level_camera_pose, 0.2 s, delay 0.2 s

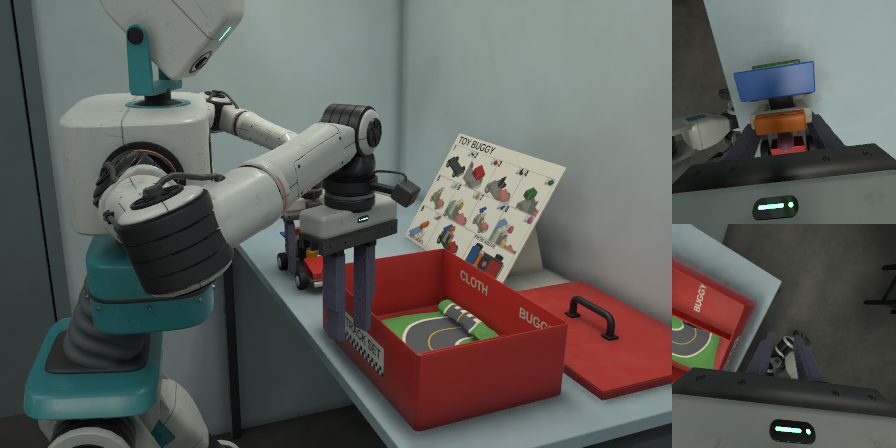R 15 410 844, 0 100 0, -74 0 -67, 36. L -63 570 1481, 0 100 0, 92 0 39, 71. Base. Camera 1375, 0 30 95, 100 1 0
R504602461500600500426500433036 L484643620500600500592500539071 B500500500

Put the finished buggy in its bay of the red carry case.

L484639620501600500592499539061
